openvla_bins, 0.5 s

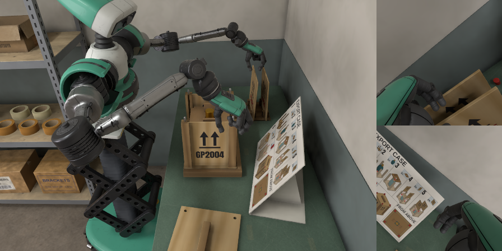R 126 9 892, 5 82 57, 100 -1 -9, 41, tips 15 19 124, 24 74 125, 6 74 126, -10 41 66, -21 40 59. L 331 -284 1514, 13 82 56, -99 7 12, 27, tips 15 -26 125, 23 -68 125, 6 -68 125, -10 -40 66, -21 -39 60. Base. Camera 899, -6 -82 -57

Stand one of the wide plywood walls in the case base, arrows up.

128 128 128 128 128 128 109 128 128 128 128 128 128 128 128 128 128 128 128 128 128 128 130 154 145 128 129 129 16 128 121 128 128 134 128 128 134 128 128 128 128 128 128 128 128 128 128
